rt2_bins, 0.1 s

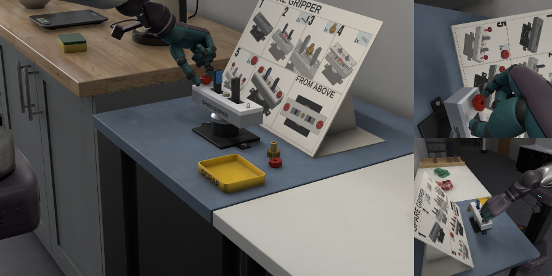R 614 225 114, 24 -49 -84, 90 44 0, 21, tips 15 24 124, 14 76 126, 6 43 74, -10 40 66, -21 39 59. Base. Camera -121 -1021 577, 47 79 -39, 86 -51 1

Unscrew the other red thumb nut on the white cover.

0 131 131 128 128 128 128 205 128 128 128 128 128 128 128 128 128 128 128 128 128 128 128 128 128 128
